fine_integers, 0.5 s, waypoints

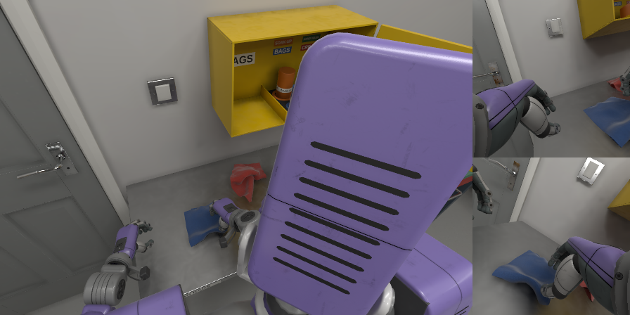R 460 -11 71, 25 14 -96, 96 10 27, 41, tips 15 19 124, 21 75 125, 4 74 125, -13 75 122. L 475 211 92, 38 -43 -82, -91 0 -43, 25, tips 15 -26 125, 21 -66 125, 4 -67 125, -13 -66 122. Base. Camera 19 119 824, 65 -28 -70, -38 -92 2
46025,-1110,7097,20018,22579,4242,4052,1497,1890,12436,2074,7456,12509,397,7429,12509,-1272,7456,12179,47522,21066,9241,20056,-22266,9424,2518,1459,-2636,12473,2125,-6619,12514,436,-6690,12510,-1263,-6650,12171,0,0,0

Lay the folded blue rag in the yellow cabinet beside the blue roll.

45005,-5084,8223,18371,24268,5365,4040,1511,1865,12423,2098,7506,12492,360,7484,12456,-1237,7471,12144,47517,21050,9259,20066,-22270,9414,2484,1454,-2661,12468,2122,-6603,12510,443,-6711,12521,-1262,-6664,12176,-2,1,0
